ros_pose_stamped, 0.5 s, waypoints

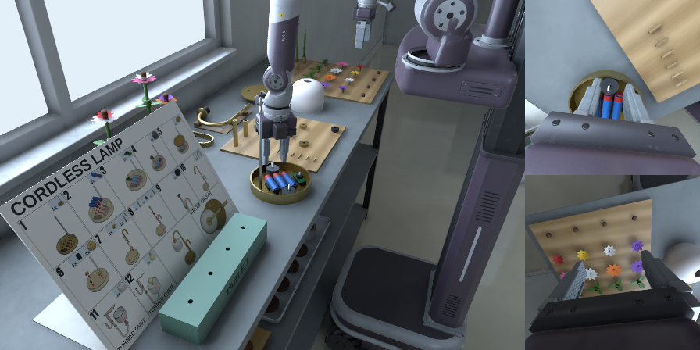R 340 -412 988, 0 0 -100, 0 100 0, 94. L 395 281 852, 3 1 -100, -75 -66 -3, 39. Base. Camera 25 1161 1421, 35 -76 -55, -91 -42 0
right_pose: {position: {x: 0.3397, y: -0.4122, z: 0.9881}, orientation: {x: 0.000, y: -1.000, z: 0.000, w: 0.001}}
right_gripper: {position: 0.0940}
left_pose: {position: {x: 0.3951, y: 0.2806, z: 0.8519}, orientation: {x: -0.912, y: 0.409, z: -0.013, w: 0.012}}
left_gripper: {position: 0.0392}
base: {forward: 0.0000, left: 0.0000, turn_left: 0.000}

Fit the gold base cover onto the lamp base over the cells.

right_pose: {position: {x: 0.3401, y: -0.4133, z: 0.9876}, orientation: {x: 0.000, y: -1.000, z: 0.000, w: 0.000}}
left_pose: {position: {x: 0.4186, y: 0.1813, z: 0.8819}, orientation: {x: -0.786, y: 0.591, z: -0.144, w: 0.106}}
left_gripper: {position: 0.0482}
base: {forward: 0.0001, left: -0.0001, turn_left: 0.000}
